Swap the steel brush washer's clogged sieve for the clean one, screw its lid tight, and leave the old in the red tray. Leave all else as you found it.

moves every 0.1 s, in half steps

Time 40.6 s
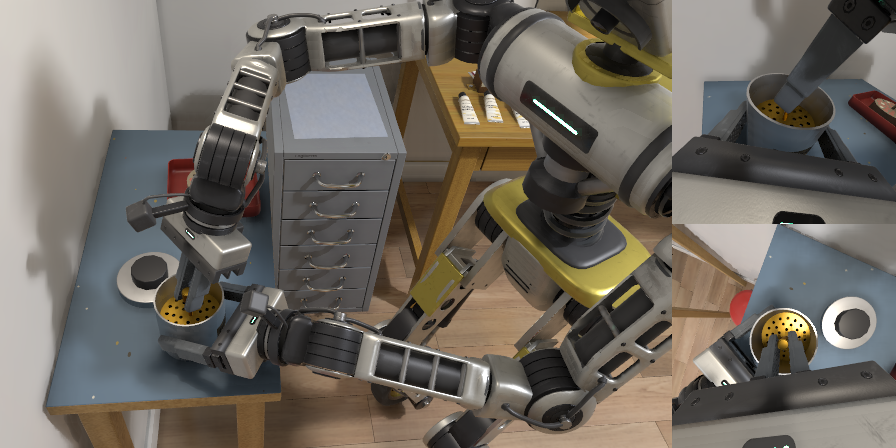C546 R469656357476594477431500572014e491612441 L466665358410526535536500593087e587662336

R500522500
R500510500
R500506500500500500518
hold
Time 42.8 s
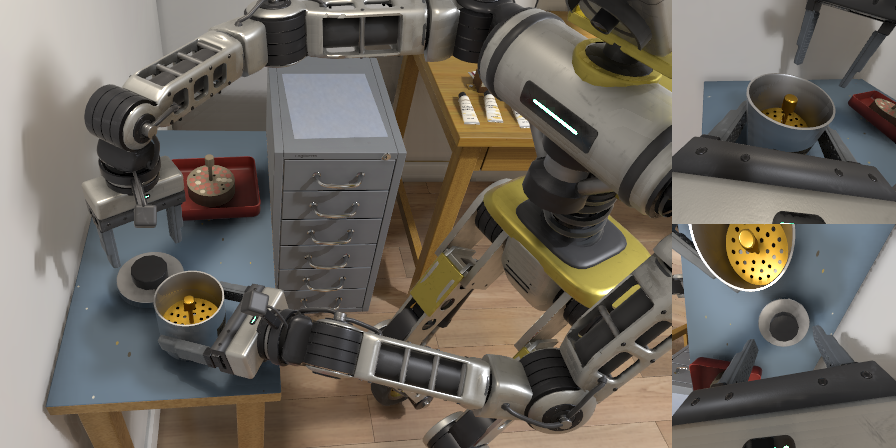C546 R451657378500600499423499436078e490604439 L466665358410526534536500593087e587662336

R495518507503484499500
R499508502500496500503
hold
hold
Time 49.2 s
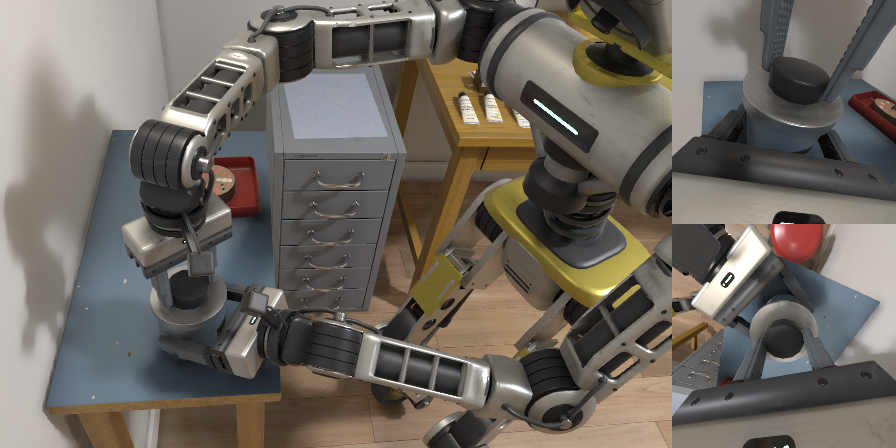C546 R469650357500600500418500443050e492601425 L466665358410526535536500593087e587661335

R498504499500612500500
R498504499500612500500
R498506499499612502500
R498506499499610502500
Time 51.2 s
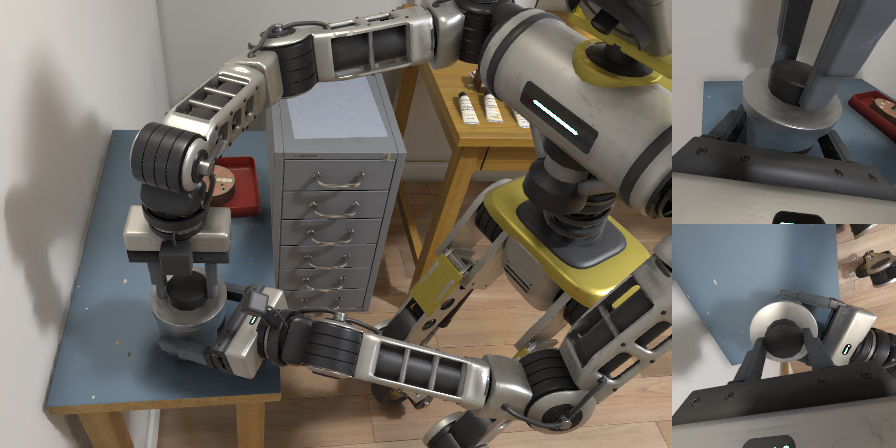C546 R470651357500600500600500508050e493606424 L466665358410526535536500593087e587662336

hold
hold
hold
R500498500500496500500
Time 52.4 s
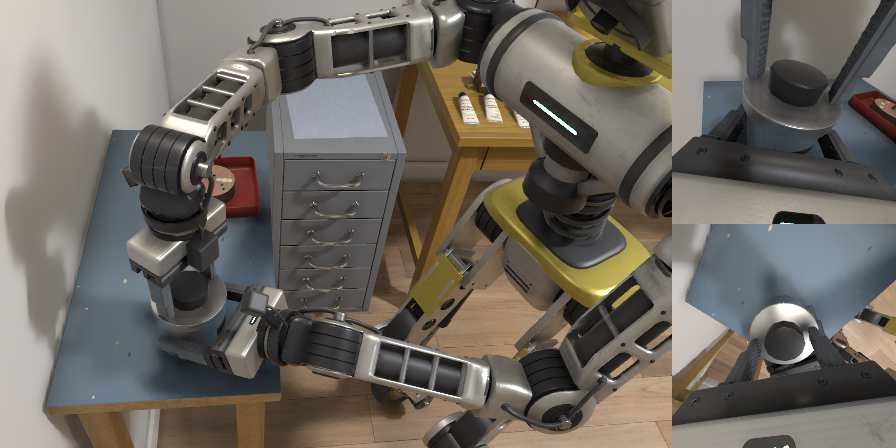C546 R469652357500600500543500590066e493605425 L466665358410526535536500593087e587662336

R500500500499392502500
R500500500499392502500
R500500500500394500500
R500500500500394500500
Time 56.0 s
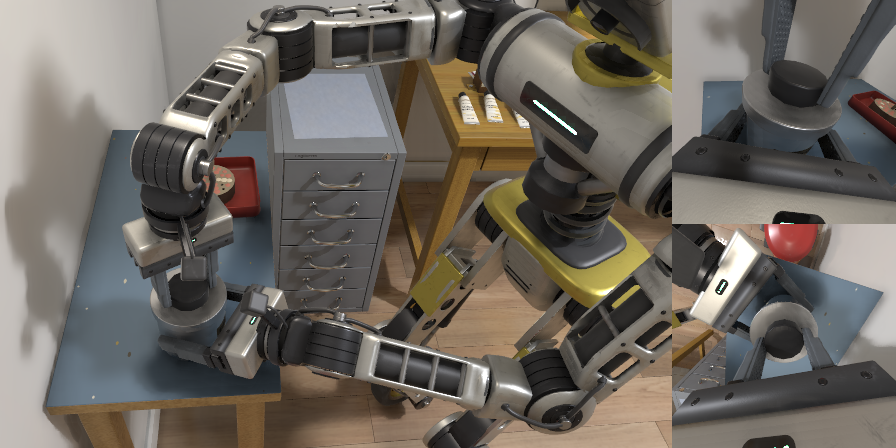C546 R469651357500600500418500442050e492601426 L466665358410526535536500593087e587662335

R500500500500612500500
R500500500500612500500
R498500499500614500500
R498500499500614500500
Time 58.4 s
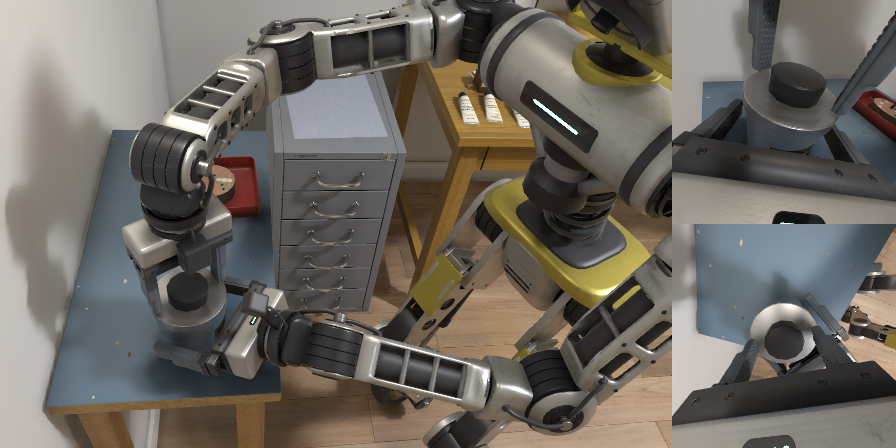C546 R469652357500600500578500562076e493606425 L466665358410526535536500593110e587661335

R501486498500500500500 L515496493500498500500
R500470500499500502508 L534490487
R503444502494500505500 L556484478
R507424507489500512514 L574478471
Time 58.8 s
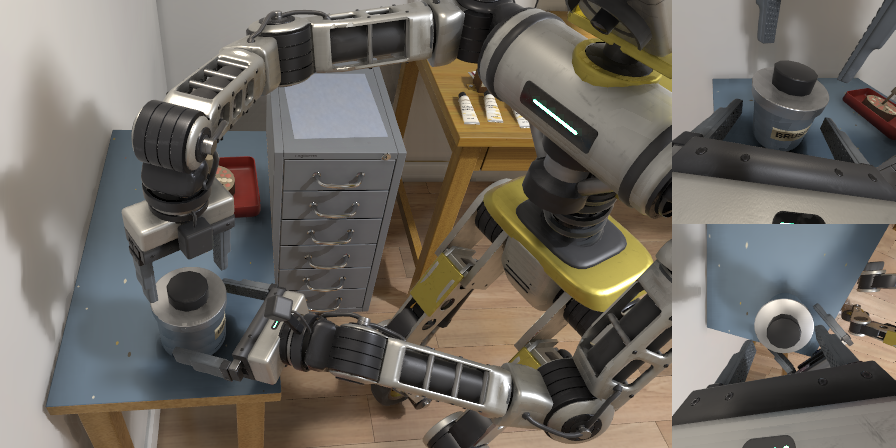C546 R470643358497600497578504562097e492603426 L475662355410526534536500593110e593664334

R520422521483500517500 L581466468
R532436532482500519503 L577454470
R532458532486500512500 L555454480
R522476520493500507500 L531464490
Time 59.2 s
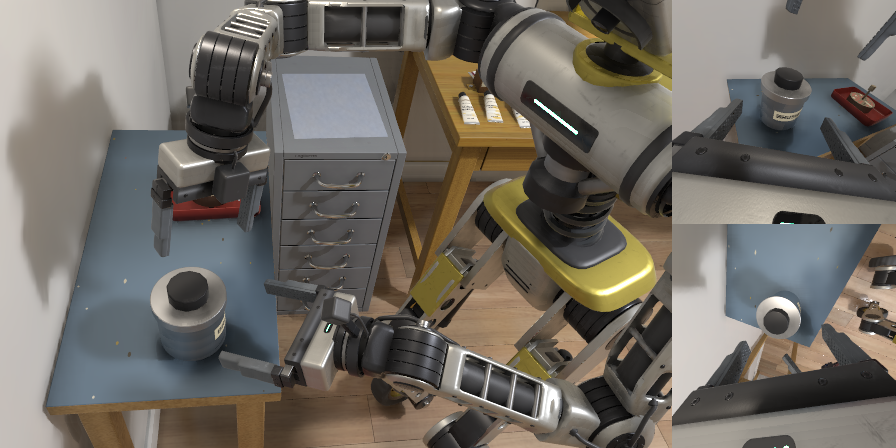C546 R475632363486598487577519561100e490600438 L488654350410526534535500593110e605666329

R510490510 L513480495
hold
R502500501
hold
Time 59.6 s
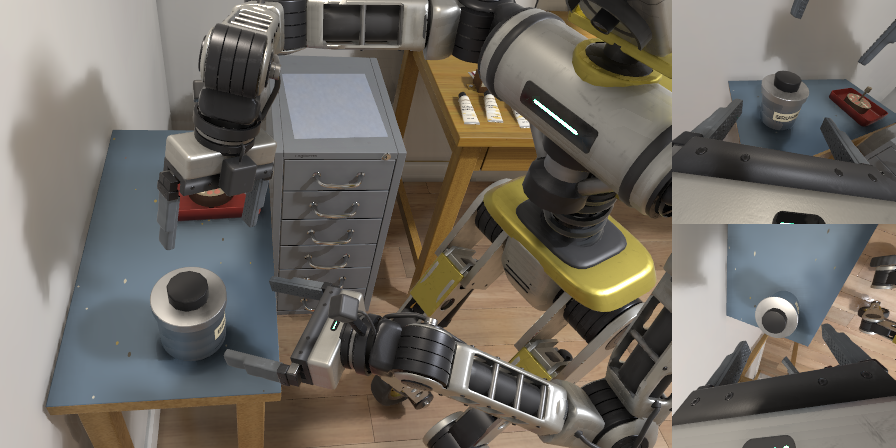C546 R476630364485598486577521561100e489599440 L490652349410526534536500593110e606666328

hold
hold
hold
hold
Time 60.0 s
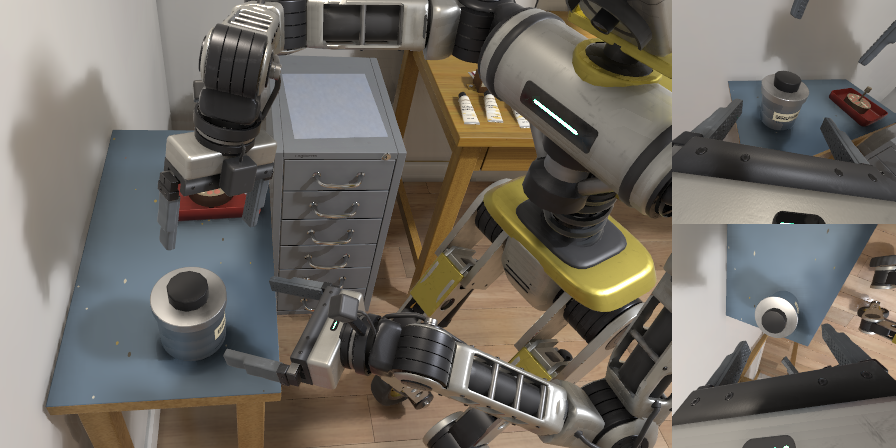C546 R476630364485598486577521561100e489599440 L490652349410526534536500593110e606666328

hold
hold
hold
hold
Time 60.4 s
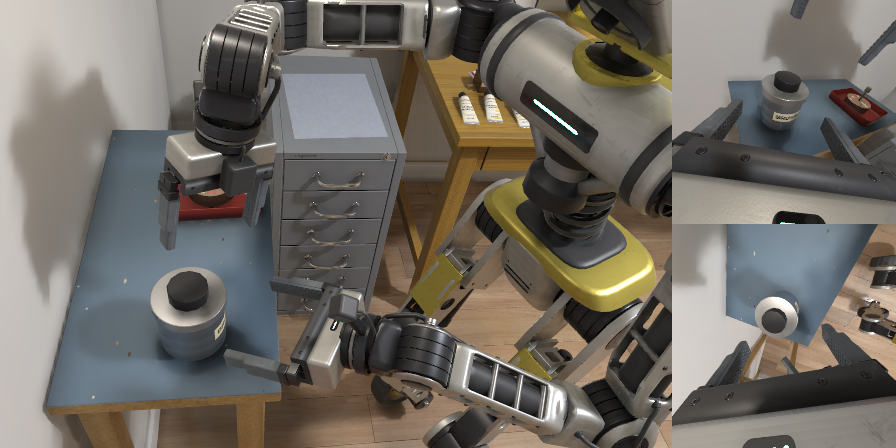C546 R476630364485598486577521561100e489599440 L490652349410526534536500593110e606666328

done
